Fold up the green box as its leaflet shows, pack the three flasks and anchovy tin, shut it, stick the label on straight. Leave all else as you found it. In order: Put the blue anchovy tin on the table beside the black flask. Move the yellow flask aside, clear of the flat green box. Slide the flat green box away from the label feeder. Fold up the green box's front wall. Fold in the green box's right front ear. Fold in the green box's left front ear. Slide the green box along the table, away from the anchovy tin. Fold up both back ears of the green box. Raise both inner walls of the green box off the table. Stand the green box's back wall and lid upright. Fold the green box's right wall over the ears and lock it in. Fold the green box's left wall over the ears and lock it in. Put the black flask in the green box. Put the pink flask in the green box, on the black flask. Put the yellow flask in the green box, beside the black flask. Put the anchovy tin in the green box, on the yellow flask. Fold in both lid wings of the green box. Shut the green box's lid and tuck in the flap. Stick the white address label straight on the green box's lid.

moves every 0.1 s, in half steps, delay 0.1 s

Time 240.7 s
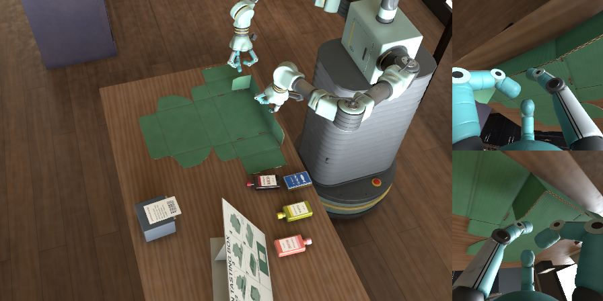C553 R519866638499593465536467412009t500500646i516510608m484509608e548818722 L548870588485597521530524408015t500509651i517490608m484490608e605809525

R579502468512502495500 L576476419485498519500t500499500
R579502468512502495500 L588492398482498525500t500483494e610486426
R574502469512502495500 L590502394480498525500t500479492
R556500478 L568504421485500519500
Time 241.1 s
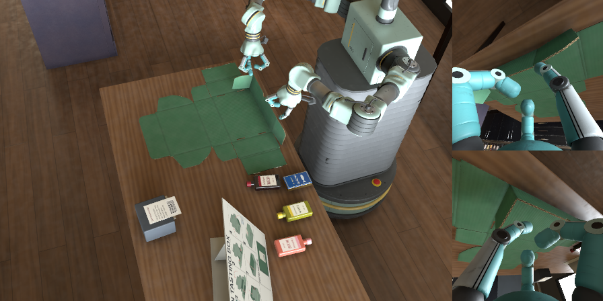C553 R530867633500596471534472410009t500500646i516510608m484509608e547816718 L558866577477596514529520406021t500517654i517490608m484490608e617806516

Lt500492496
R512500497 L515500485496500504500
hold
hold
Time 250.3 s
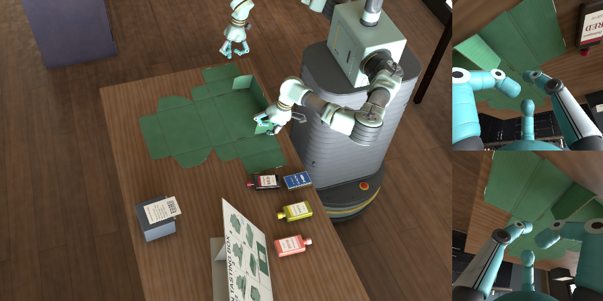C553 R504862653481597482535490407010t500500647i516510608m484509608e536810731 L540861549474597502531510405010t500500646i517490608m484490608e611801504

B544500498
B535500498
B525500499
B513500499
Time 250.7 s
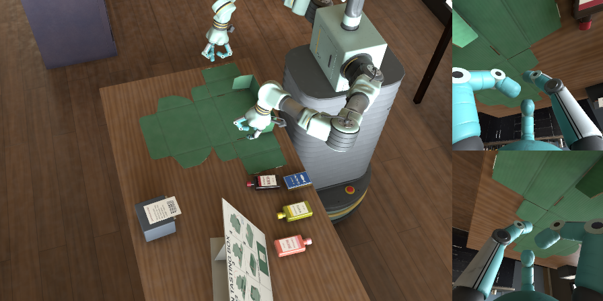C553 R487861648481597482535490407010t500500647i516510608m484509608e520809726 L523861544474597502530510405010t500500646i517490608m484490608e593801498

hold
hold
hold
hold
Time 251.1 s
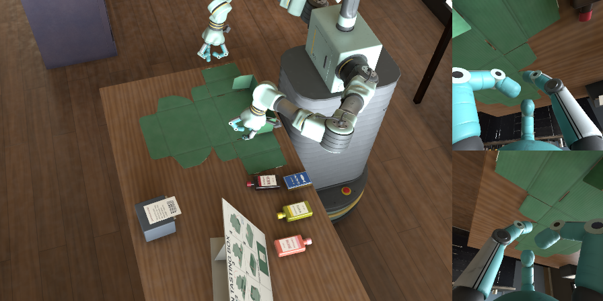C553 R485861648480596482535490407010t500500647i516510608m484509608e517809726 L520861544474596502530510405010t500500646i517490608m484490608e590801497

hold
hold
hold
hold
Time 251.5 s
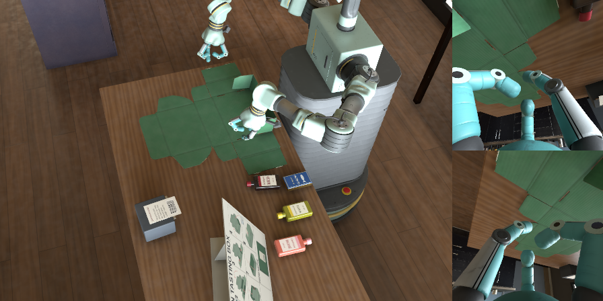C553 R484861648481597482535490407010t500500647i516510608m484509608e517810725 L520861543474597502530510405010t500500646i517490608m484490608e590801498

hold
hold
hold
R480538497509500493500 L485538489499500488500
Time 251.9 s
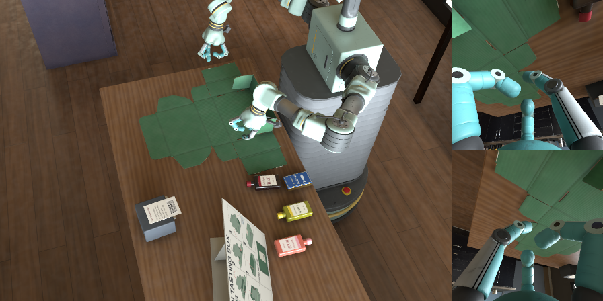C553 R484861648481596482535490407010t500500647i516510608m484509608e517809725 L520861544474596502530510405010t500500646i517490608m484490608e590801498

R460580495515500483500 L468580478498498478500
R442616492524502478500 L452616468496498468500
R436626491524502476500 L446628466497498466500
R447618490522502480500 L456620473496498472500
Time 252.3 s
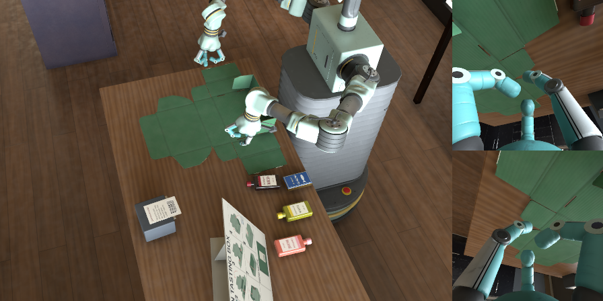C553 R480870647487598488534493406010t500500647i516510608m484509608e513813720 L516870541483598501531506405010t500500646i517490608m484490608e584804500

R463604491515500485500 L469604484498498478500
R482580493511500493500 L484580493
R494558496 L494558500
R500536498502500500500 L498534502
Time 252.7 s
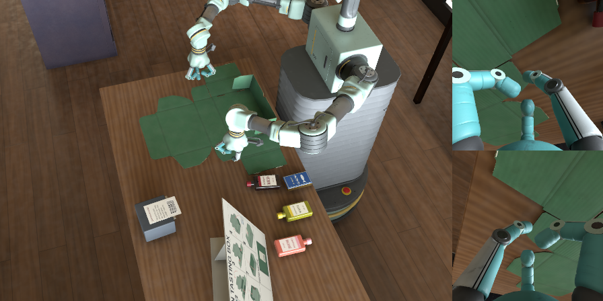C553 R473888646497600498533499406010t500500647i516510608m484509608e508820709 L510888537497600500533501406010t500500646i517490608m484490608e573813505

L500516502
hold
hold
hold
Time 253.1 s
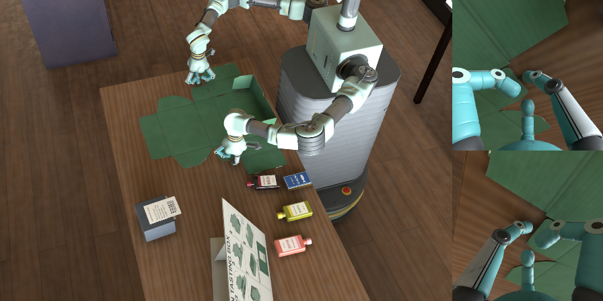C553 R472893646497600499533500406009t500500646i516510608m484509608e508823707 L510893537498600499533500406010t500500646i517490608m484490608e572815506

hold
Rt500500501
L500500502
Lt500501501
Rt500499501
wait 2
R503500490 L495500510
R503500480 L491500517
R504500474 L490500523
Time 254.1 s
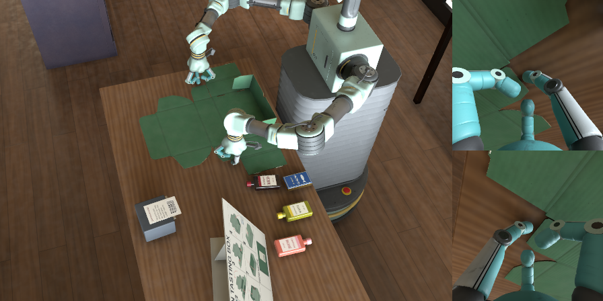C553 R472892645497600499533500406010t500500647i516510608m484509608e508823706 L509893538497600499533500406010t500500647i517490608m484490608e571815506

R506500476t500499500 L492500521
L495500516
R505500490t500499500 L495500510
R495500492500500502500t500499500 L486500503500500502500
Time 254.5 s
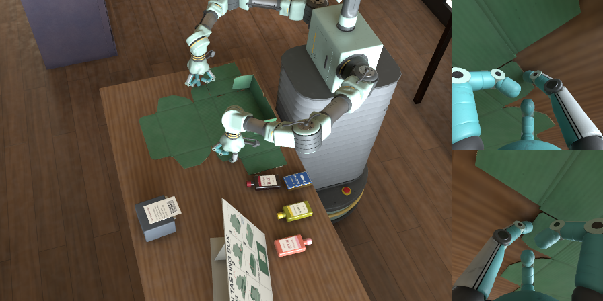C553 R473892642497600499533500406010t500499647i516510608m484509608e507823704 L508892541497600499533500406010t500501647i517490608m484490608e569815508

R481500489498500504500 L472500496498500504500
R459500485498500506500t500501500 L451502488497500508500t500499499
R441502480495500508500 L435502481497502510500t500499499
R430502477495502512500t500501500 L425502478497502512500
